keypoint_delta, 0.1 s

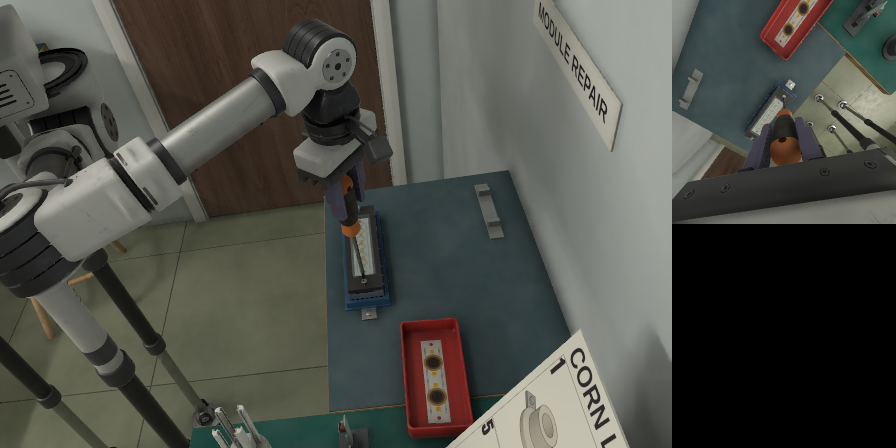R -70 539 587, 0 100 1, -62 0 -79, 31. Camera 759, -11 70 71, 99 16 0

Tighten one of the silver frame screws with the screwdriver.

R500500500474500499524500497
